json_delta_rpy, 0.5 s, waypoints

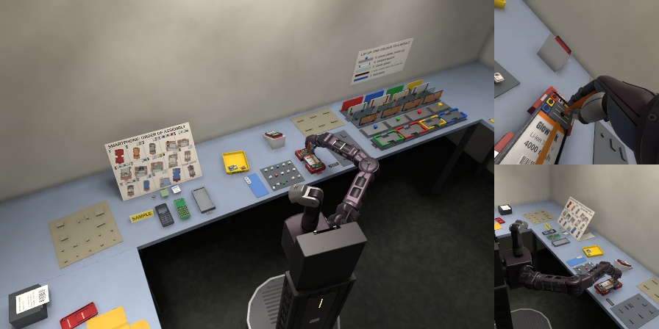R 629 -268 890, 18 -3 -98, 97 19 17, 0, tips 13 33 104, 21 46 106, 4 44 105, -9 36 47, -18 35 43. Base. Camera -698 486 2276, 67 -20 -72, -28 -96 1

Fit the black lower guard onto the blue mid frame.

{"arm": {"position": {"x": 1.2, "y": -1.5, "z": 4.4}, "rotation": {"roll": -0.1, "pitch": 0.7, "yaw": -0.1}, "thumb": {"thumb_x": 0.3, "thumb_y": 9.8, "thumb_z": -4.2}, "index": {"index_x": -2.8, "index_y": -7.9, "index_z": -3.1}, "middle": {"middle_x": 0.4, "middle_y": -4.2, "middle_z": -2.0}, "ring": {"ring_x": 0.3, "ring_y": -0.2, "ring_z": 0.1}, "little": {"little_x": 0.3, "little_y": 0.0, "little_z": 0.0}}, "base": {"forward": 0.1, "left": 0.2, "turn_left": 0.0}}
